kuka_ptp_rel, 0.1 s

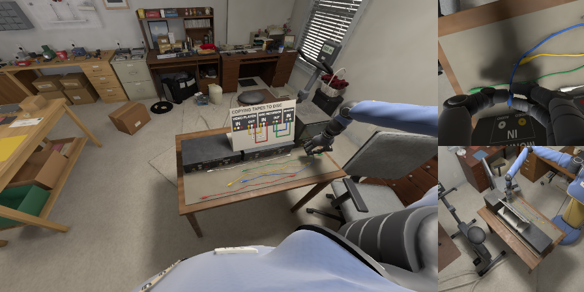R joints 96 84 -120 96 -61 -5 27, 584 -758 58, 10 -3 -99, 28 96 0, 2, tips 0 -14 159, 15 8 160, -15 12 161. Torso joints 779. Base. Camera 131 -28 813, 65 -15 -75, -23 -97 -1

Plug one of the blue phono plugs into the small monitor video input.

PTP_REL {A1 -0.55, A2 -0.68, A3 0.04, A4 -0.86, A5 0.71, A6 1.10, A7 -5.08}
GRIP(0.0)
